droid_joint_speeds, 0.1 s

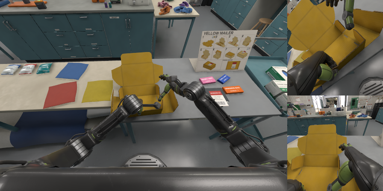R joints 22 34 -32 115 33 -59 64, 496 -89 940, 11 63 -77, 99 -13 3, 96, tips 15 -36 106, 21 130 107, 4 130 108, -13 131 105, -30 124 85. L joints 22 12 -49 114 5 -101 51, 383 24 851, -18 -1 -98, -98 2 18, 0, tips 16 -43 122, 18 -56 124, 4 -55 124, -12 -53 120, -27 -54 109. Torso joints 470. Base. Head 0 54. Camera 94 -1 1429, 59 0 -81, 0 -100 0

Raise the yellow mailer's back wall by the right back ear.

[0.53, 0.04, -0.27, -0.68, 1.06, 0.12, -0.83, 0.00, 0.000, 0.040, 0.040, 0.000, -0.054, 0.044, 0.000, -0.055, 0.045, 0.000, -0.055, 0.045, 0.011, -0.029, 0.037, 0.00, 0.00, 0.00, 0.00, 0.00, 0.00, 0.00, 1.00, 0.000, 0.000, 0.000, 0.000, 0.013, -0.010, 0.000, 0.000, 0.000, 0.000, 0.000, 0.000, 0.000, 0.000, 0.000, 0.000, 0.000, 0.000, 0.00, 0.00, 0.00]
